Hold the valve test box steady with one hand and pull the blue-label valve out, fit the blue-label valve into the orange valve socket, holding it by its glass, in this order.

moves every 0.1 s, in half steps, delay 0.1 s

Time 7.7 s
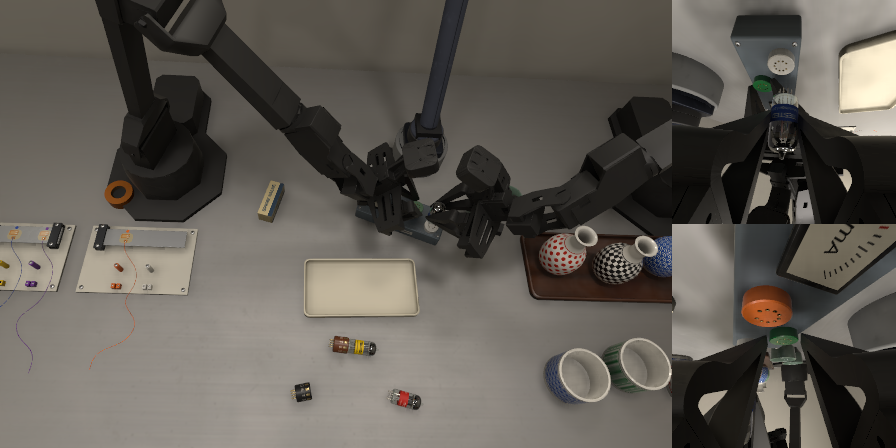C564 R545675345570571509487501599035 L544659331432564536459508409020

R447454501495502496500 L462492522497500499500
R431462505 L445498537496500498500
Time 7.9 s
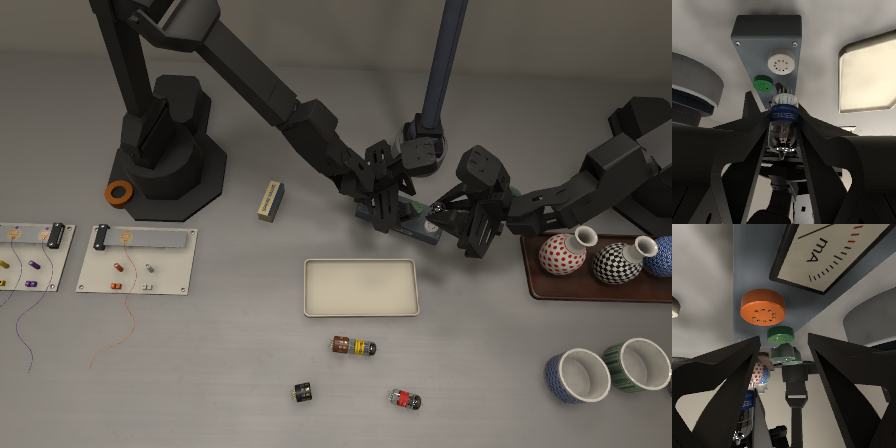C564 R542674345569572509488500599043 L544658331432564535460507409020

R423472510497504495500 L436506542496502498500
R426484513499504494500 L437504532
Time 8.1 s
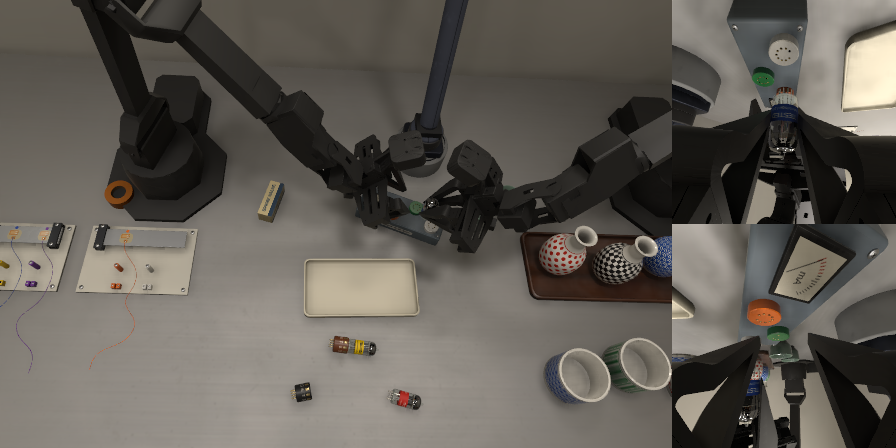C564 R535671346569572508487501599043 L540660335433566535460508409020

R438494513 L444504519498500504500
R458512508502504496500 L456502504498500504500
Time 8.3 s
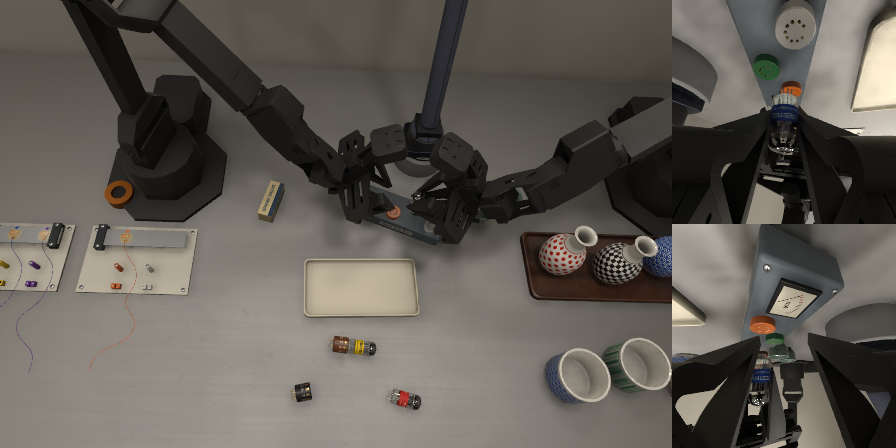C564 R531671347570571507487502599043 L536661337434566535459508409020

R477526504503504498500 L468498497
R489522502 L476492495
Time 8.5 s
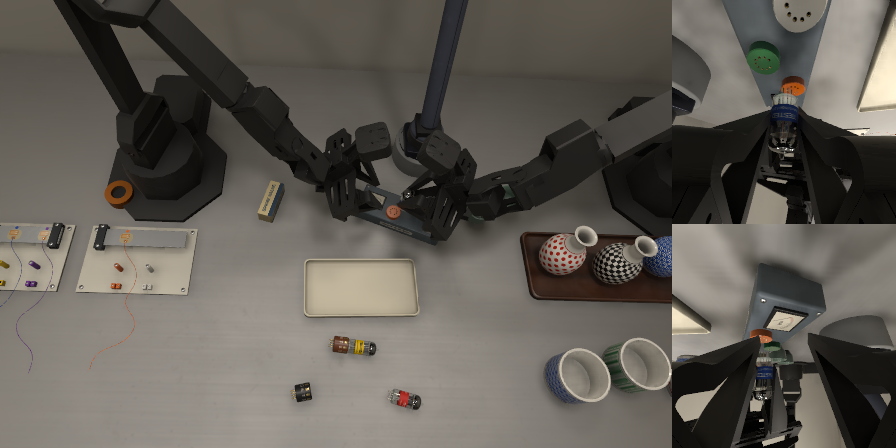C564 R526673348570571507487503599043 L533663338434567535459508409020

hold
R500504500
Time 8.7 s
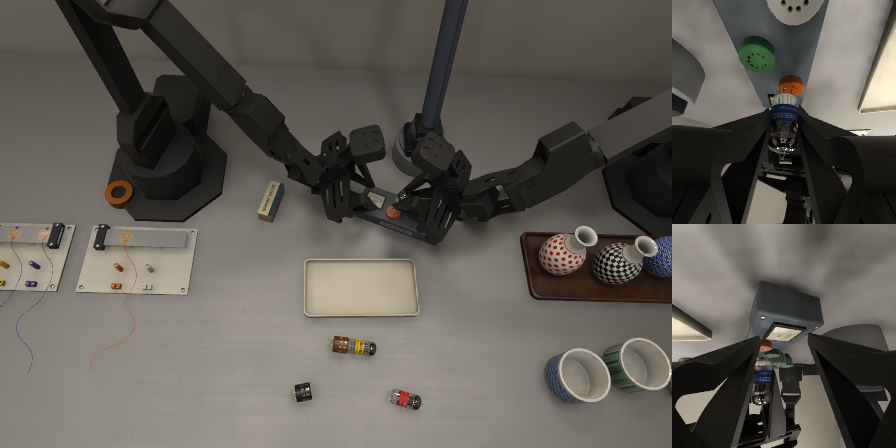C564 R525675348570571507488502599043 L532664338435567535459508409020

hold
hold
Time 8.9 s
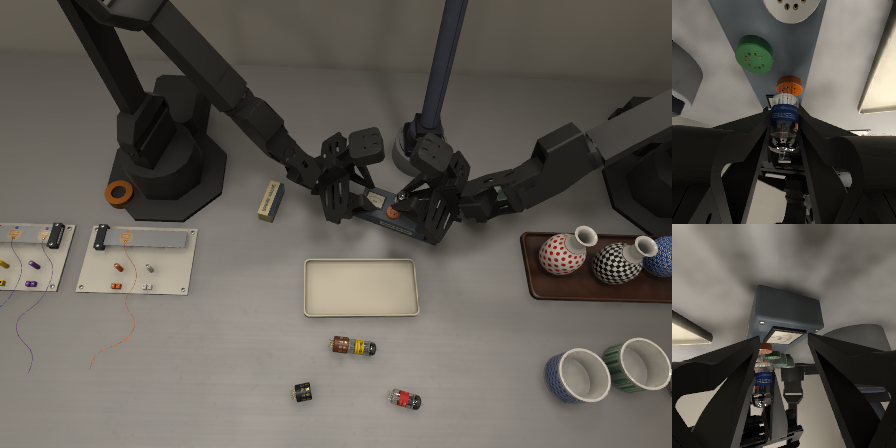C564 R525675348571570507489501599043 L531664338435567535459508409020

R497504499501500502500 L486488496
L485490497
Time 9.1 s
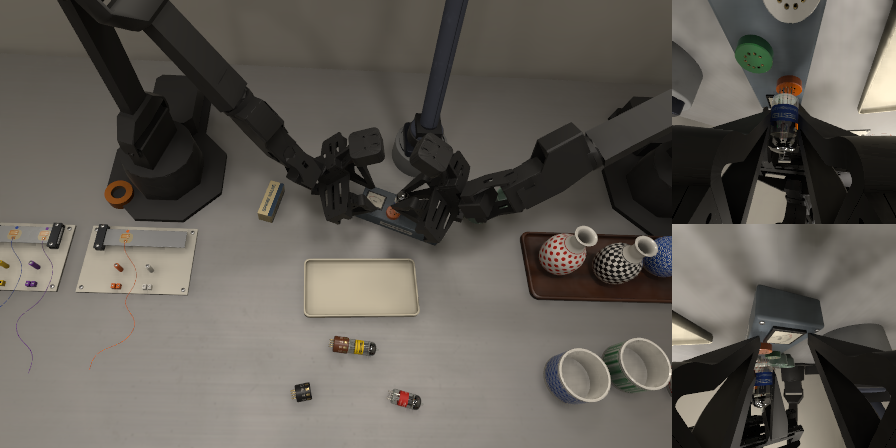C564 R525675348571570507489501599043 L531664338434567535459508409020

L482492497
L482490497
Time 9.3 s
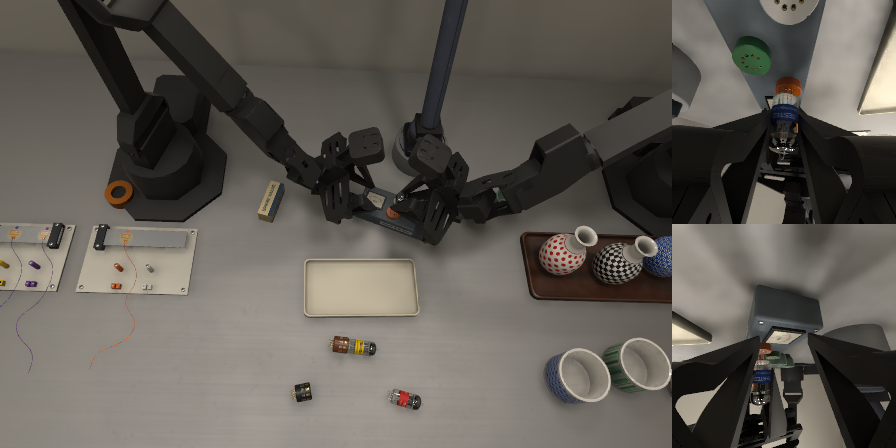C564 R525675349571570507489501599043 L531665338435567535459508409020

L483490498
L486494499499500503500
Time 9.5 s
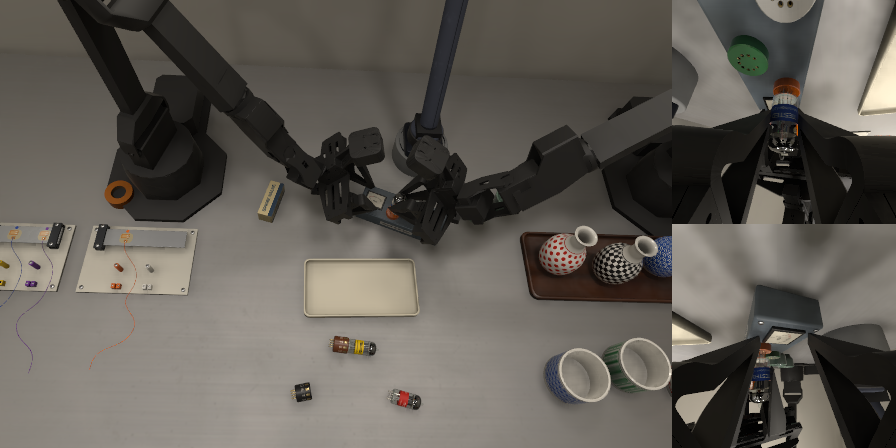C564 R525675349571570507489501599043 L530665338435567535459508409020

L488500500
L491506501500502500500
